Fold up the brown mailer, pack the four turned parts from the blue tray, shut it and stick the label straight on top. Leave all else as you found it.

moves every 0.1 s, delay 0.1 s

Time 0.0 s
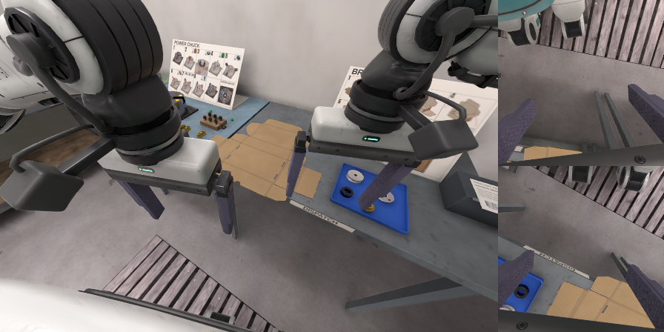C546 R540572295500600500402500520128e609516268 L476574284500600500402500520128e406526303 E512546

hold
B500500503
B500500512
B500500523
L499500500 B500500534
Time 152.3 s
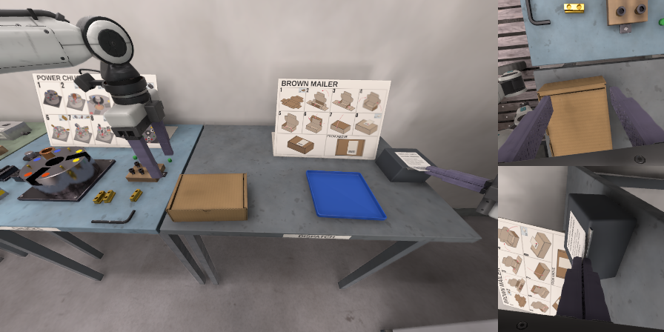C544 R645595344467535588499593463000e635566217 L444578331500600499497501600080e398509273 E495543

R500486499
R500470493
R497456486
R485456485499500500500
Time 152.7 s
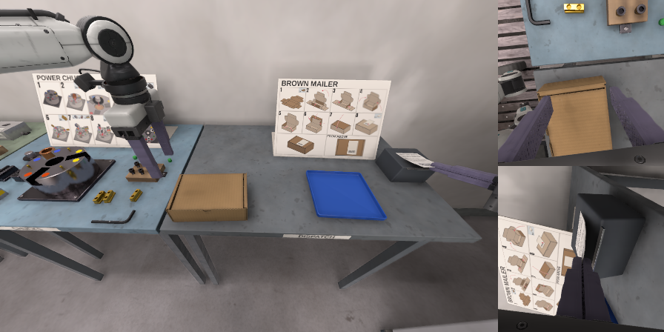C544 R645585342468535588499593463000e635562213 L444578331500600499497501600080e397509273 E495543

R471464487498500500500
R459479491496499500500
R451492495495498501500
R447498496495499501500
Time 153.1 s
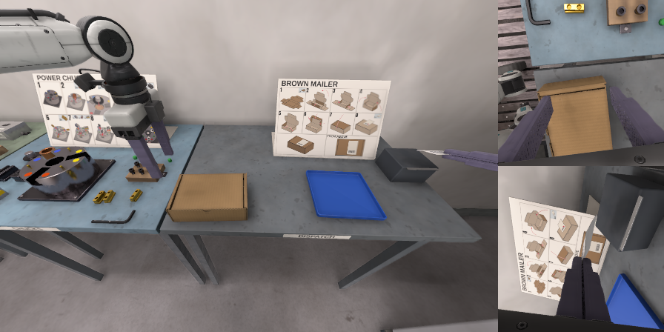C544 R634572337468539586500591459000e635558208 L444578331500600499497501600080e398509273 E495543

R446499496494499501500e501489495
R447499496494498500500
R447499497494498500500
R447500497494499501500
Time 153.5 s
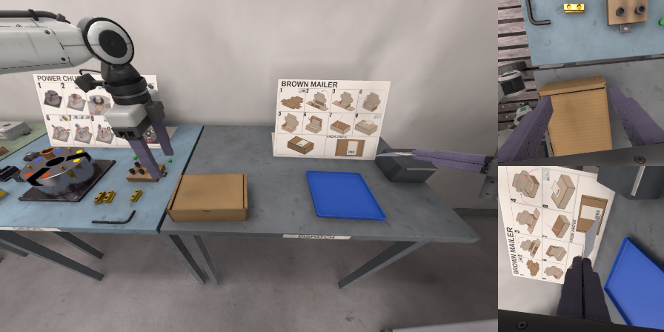C544 R610572335466546582500587451000e636553206 L444578331500600499497501600080e398509273 E495543

R447500496494499501500e506490516
R447500496494499501500e506491524
R447499497494499500500e507490530
R447500496493498500500e506488538
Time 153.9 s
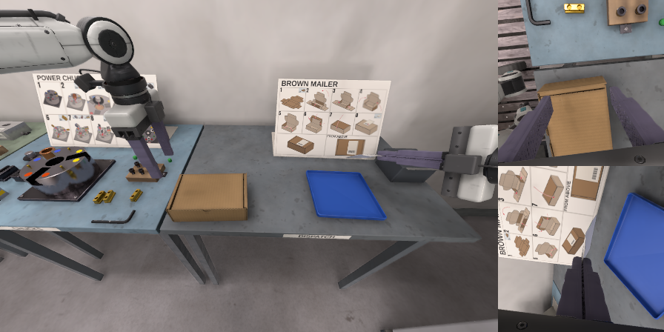C544 R586571334465553577501583444000e639546213 L444578331500600499497501600080e398509273 E495543

R447500496493498501500e503489544
R447500496491498501500
R447499497491497501500
R447500497491497500500
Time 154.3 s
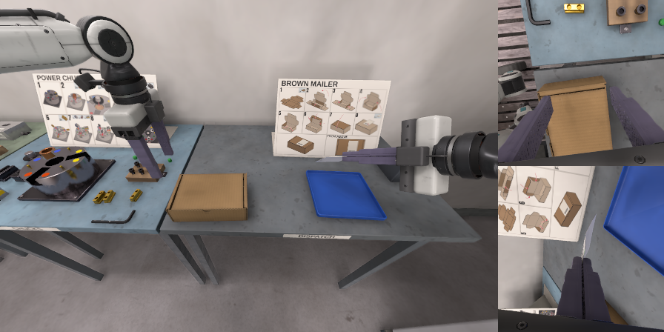C544 R559571332462563568503574433000e640539239 L444578331500600499497501600080e398509273 E495543

R447500496492498499500
R447499496494499499500
R447500496497500499500
R446500496500502499500e462477558
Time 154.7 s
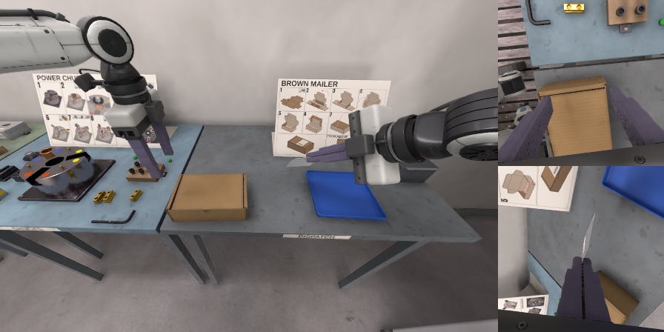C544 R535571330462570560506567426000e629529267 L444578331500600499497501600080e398509273 E495543

R446499496503502500500
R447499496506502501500
R447500496507502502500
R446500496505501502500e443491539
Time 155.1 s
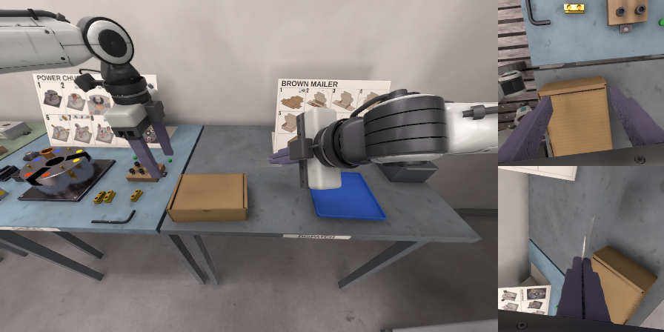C544 R512571328464567566503571430000e607523290 L444578331500600499497501600080e398509273 E495543

R446501496e442490531
R447505496
R450510495
R461512496
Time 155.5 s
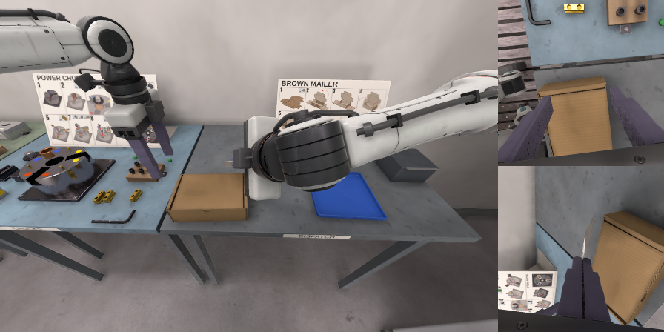C544 R491572327464564568502573432000e587520300 L444578331500600499497501600080e398509273 E495543

R473510498
R487506499
R497502499
hold
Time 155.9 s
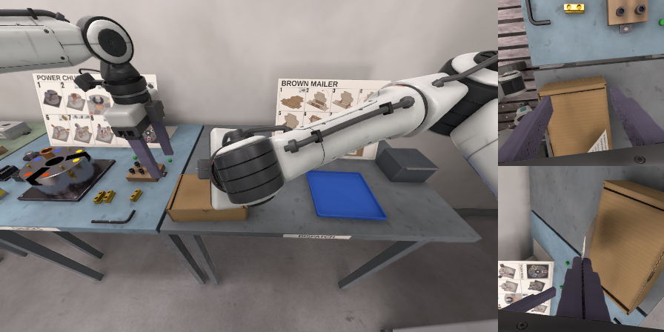C544 R478576326464564568502573432000e573522303 L444578331500600499497501600080e398509273 E495543

R500500500
R500502500
R500508500
R500514499
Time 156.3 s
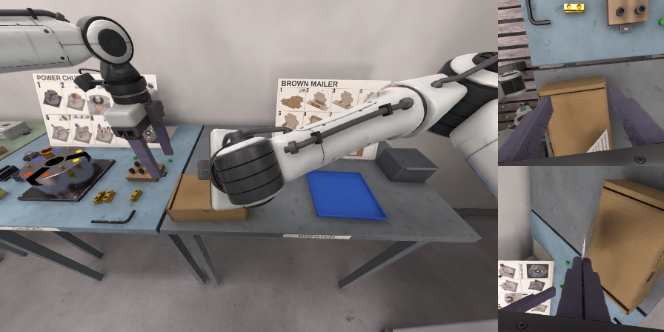C544 R478577326464564568502573432000e573523304 L444578331500600499497501600080e398509273 E495543

R500516494
R501515489
R501517487e493506502
R500519487e491506502
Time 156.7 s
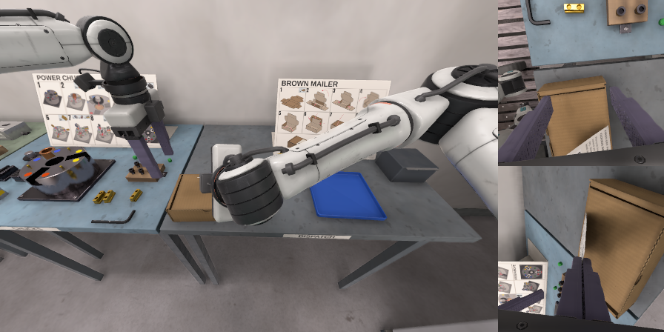C544 R478583323464564568502573432000e571526304 L444578331500600499497501600080e398509273 E495543

R500520490
R500519493
R500515496
R500512497500500500513
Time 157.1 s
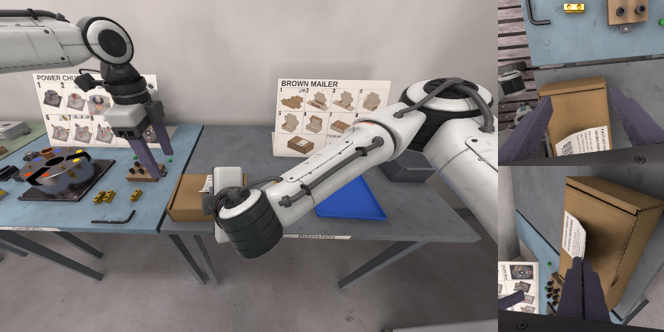C544 R478592319464564568502573432000e568531305 L444578331500600499497501600080e398509273 E495543

R500506499
R500502499
hold
R500500500
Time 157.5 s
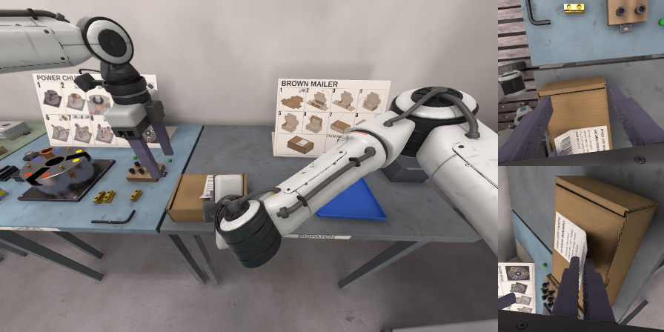C544 R478595318464564568502573432013e567533306 L444578331500600499497501600080e398509273 E495543

hold
hold
hold
R500499497
